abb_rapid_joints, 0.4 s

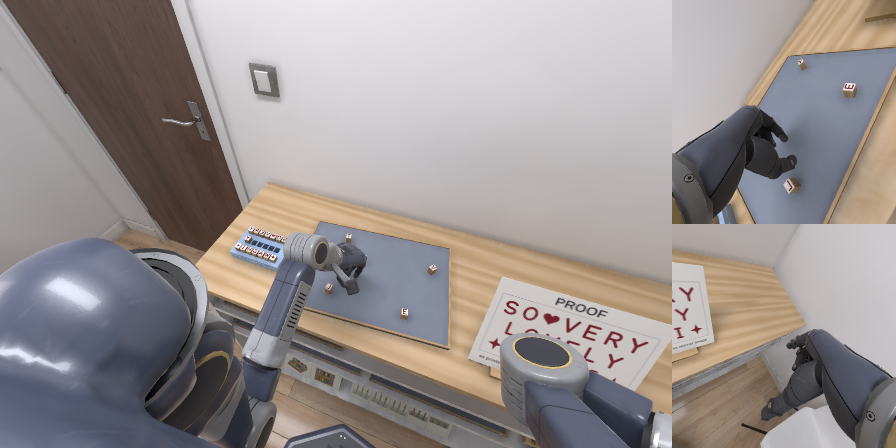R joints -13 58 71 127 -42 -99 -45, 334 -445 256, 0 0 -100, 68 -73 0, 72, tips 15 -12 123, 15 106 124, 6 44 75, -10 40 66, -22 39 60. L joints 3 2 9 108 16 -76 -27, 448 216 73, 0 0 -100, -96 28 0, 13, tips 15 -27 125, 15 -66 125, 7 -43 74, -10 -40 66, -21 -40 59. Torso joints 640. Base. Head 32 47. Camera 100 42 701, 58 36 -73, 53 -85 0
T_ROB_R: MoveAbsJ [-13.3,58.5,71.0,127.3,-42.4,-98.7,-45.4], vmax, fine, tool0;
T_ROB_R: g_MoveTo 71.9;
T_ROB_R: Set_thumb [15.1,-12.3,123.0];
T_ROB_R: Set_index [15.3,105.5,123.8];
T_ROB_R: Set_middle [6.0,43.8,74.6];
T_ROB_R: Set_ring [-9.8,40.4,66.3];
T_ROB_R: Set_little [-21.7,39.1,60.1];
T_ROB_L: MoveAbsJ [2.9,2.1,8.5,107.7,16.4,-76.5,-27.0], vmax, fine, tool0;
T_ROB_L: g_MoveTo 13.1;
T_ROB_L: Set_thumb [15.5,-26.7,124.6];
T_ROB_L: Set_index [15.0,-66.5,125.4];
T_ROB_L: Set_middle [6.6,-43.1,73.9];
T_ROB_L: Set_ring [-9.9,-40.3,66.2];
T_ROB_L: Set_little [-21.1,-39.5,59.2];
Set_torso [640.1];
Set_base [0.0,0.0,0.0];
Set_head [32.1,47.1];

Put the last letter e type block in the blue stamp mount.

T_ROB_R: g_MoveTo 71.7;
T_ROB_R: Set_thumb [14.9,-12.0,123.1];
T_ROB_R: Set_index [15.6,105.6,124.2];
T_ROB_R: Set_middle [6.0,43.9,74.7];
T_ROB_R: Set_ring [-9.8,40.6,66.5];
T_ROB_R: Set_little [-21.3,39.8,60.8];
T_ROB_L: MoveAbsJ [-0.8,9.2,3.7,100.1,26.0,-83.7,-44.9], vmax, fine, tool0;
T_ROB_L: g_MoveTo 13.5;
T_ROB_L: Set_thumb [15.5,-26.8,124.6];
T_ROB_L: Set_index [14.9,-66.2,125.3];
T_ROB_L: Set_middle [6.3,-43.6,73.8];
T_ROB_L: Set_ring [-9.9,-40.4,66.3];
T_ROB_L: Set_little [-21.7,-39.4,59.5];
